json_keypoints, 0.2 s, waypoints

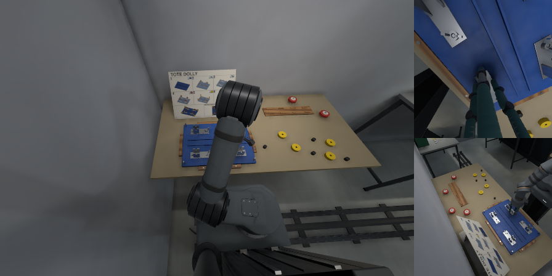R 381 15 39, -1 1 -100, 98 21 0, 41. Base. Camera 10 164 734, 56 -4 -83, -6 -100 0
{"arm": {"points": [381.3, 13.9, 159.1, 350.6, 8.3, 39.2, 410.5, 20.9, 38.9]}, "base": [0.0, 0.0, 0.000]}

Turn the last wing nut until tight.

{"arm": {"points": [382.3, 14.0, 158.1, 371.6, 11.0, 38.1, 391.6, 18.1, 38.0]}}
